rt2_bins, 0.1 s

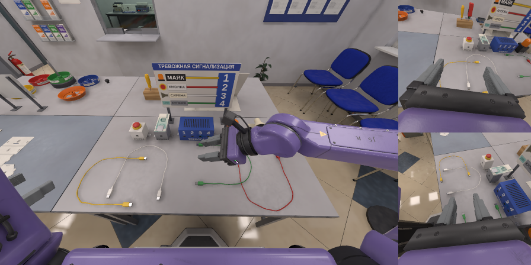R 358 -18 1111, 23 75 -62, 97 -17 16, 40. L 268 472 1080, 89 -18 -43, -20 -98 -1, 94. Base. Head 0 49. Camera 129 0 1457, 66 0 -75, 0 -100 0

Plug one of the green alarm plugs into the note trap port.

0 127 123 109 117 134 132 146 128 128 128 128 128 128 0 128 128 128 128 128
